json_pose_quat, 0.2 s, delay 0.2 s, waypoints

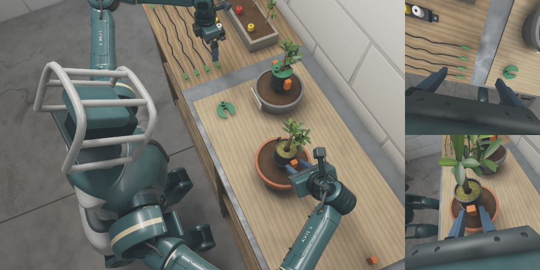R 493 -182 1015, 0 71 -70, 100 1 1, 30. L 437 342 1013, 0 0 -100, 0 -100 0, 110. Base. Camera 189 -452 1922, 10 46 -88, 93 -36 -9
{"right": {"position": [0.493, -0.182, 1.015], "rotation": [0.269, -0.649, -0.656, -0.276], "gripper": 0.030}, "left": {"position": [0.437, 0.342, 1.013], "rotation": [0.000, 1.000, 0.000, 0.000], "gripper": 0.110}, "base": [0.000, 0.000, 0.000]}

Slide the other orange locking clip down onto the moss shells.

{"right": {"position": [0.503, -0.231, 1.030], "rotation": [0.256, -0.695, -0.614, -0.272], "gripper": 0.036}, "left": {"position": [0.436, 0.342, 1.013], "rotation": [0.000, 1.000, 0.001, 0.000]}}
